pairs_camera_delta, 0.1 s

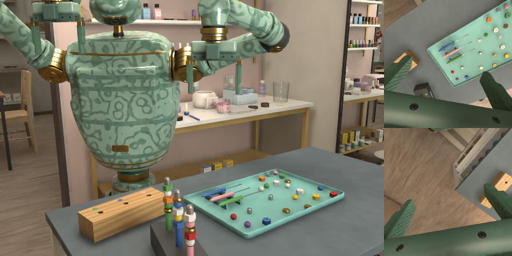R -355 -210 991, 1 97 23, 100 1 -9, 110. L 57 -101 950, 1 97 23, 99 2 -14, 110. Base. Camera 410, -1 -97 -23

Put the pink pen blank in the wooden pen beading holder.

R: position x=+0 y=+0 z=+0 | L: position x=+29 y=+13 z=+1 rotation rx=+0.2 ry=+7.8 rz=+1.9 | base forward=+0 left=+0 turn_left=+0.0
